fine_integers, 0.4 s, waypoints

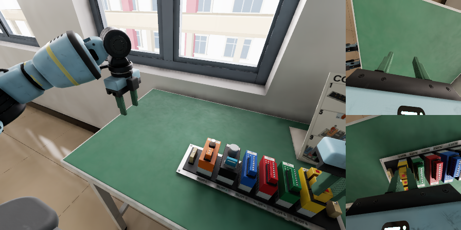R 496 -194 118, -2 0 -100, 1 100 0, 18. L 550 359 147, 1 0 -100, 100 -1 1, 53. Base. Camera 219 37 438, 73 34 -60, 42 -91 0
49644,-19401,11832,-100,-31258,-45,1785,54982,35888,14721,22283,22102,72,5285,0,0,0

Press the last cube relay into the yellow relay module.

49636,-19394,10764,-95,-31258,-40,85,54982,35873,14742,22284,22102,72,5285,-2,4,0
